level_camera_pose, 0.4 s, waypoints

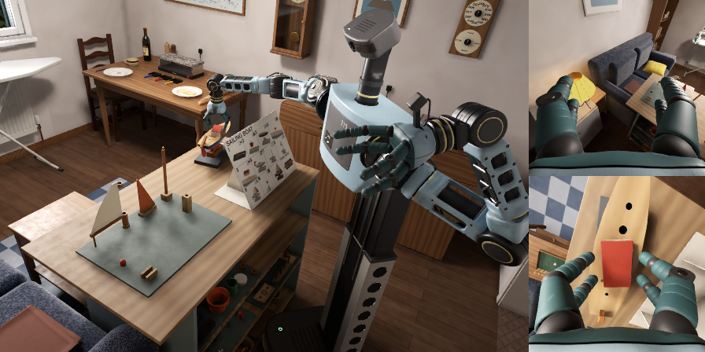R -162 761 1613, 2 99 14, 100 -1 -9, 58, tips 19 -37 132, 19 37 131, -19 38 131, -19 -37 131. L 181 307 550, -93 33 -14, -16 -2 99, 112, tips 19 66 131, 19 -66 131, -19 -66 131, -19 66 131. Base. Camera 924, 5 54 84, 100 -8 0
R459690653502599514600499491058t500500500i500500500m500500500r500500500 L545577387407533486484498599112t500500500i500500500m500500500r500500500 B500500500

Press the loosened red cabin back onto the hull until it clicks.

R459695653502599514600499491055m500498500 L545577388407533486484498599112
